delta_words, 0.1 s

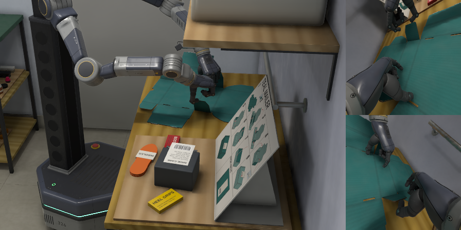R 122 923 1696, 16 98 10, 83 -18 52, 27, tips 16 18 106, 16 77 107, 6 44 74, -10 41 66, -21 39 60. L 144 969 1883, 1 100 0, -46 0 89, 51, tips 15 -1 124, 14 -91 125, 6 -43 74, -10 -41 66, -22 -39 59. Base. Camera 985, 0 50 86, 100 -1 0

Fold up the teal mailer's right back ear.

R right 9 down 5 away 29 tipaway 1 tipright 1 close 1t506500499i500500500m500500500r500500499l500500500 L left 2 down 10 away 1 tipaway 0 close 2t502497500i502497500m500500501r500500499l500500500 B500500500
